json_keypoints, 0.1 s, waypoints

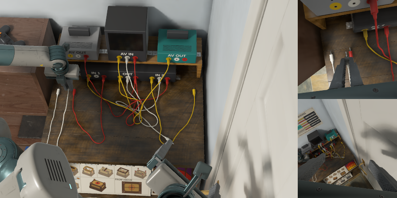R 304 -220 677, 66 29 -69, 5 -93 -36, 128. L 505 542 64, 12 12 -98, 62 -78 -2, 11. Base. Camera -41 -419 1527, 41 38 -83, 66 -75 -1
{"right": {"points": [224.5, -255.8, 759.4, 300.7, -151.3, 703.2, 307.6, -289.5, 650.6]}, "left": {"points": [490.2, 527.8, 182.6, 514.9, 530.1, 64.2, 495.5, 554.5, 64.7]}, "base": [0.0, 0.0, 0.000]}

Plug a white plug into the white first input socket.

{"right": {"points": [226.2, -256.0, 759.8, 301.6, -151.4, 702.9, 308.6, -289.6, 650.5]}, "left": {"points": [491.7, 512.3, 267.9, 512.7, 519.1, 149.5, 500.1, 534.6, 149.9]}, "base": [0.4, 0.1, 0.001]}
